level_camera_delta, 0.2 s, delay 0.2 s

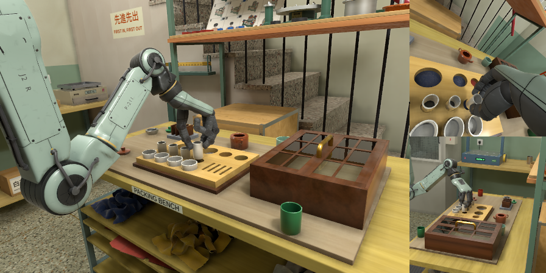R -36 254 775, 0 100 0, 93 0 36, 23, tips 19 34 149, 31 75 150, 8 77 150, -13 51 67. Base. Camera 351, -2 29 96, 100 5 0

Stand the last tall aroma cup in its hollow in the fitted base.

R500503502501500500486t501511497i499494498m500496499r500500500 B500500500
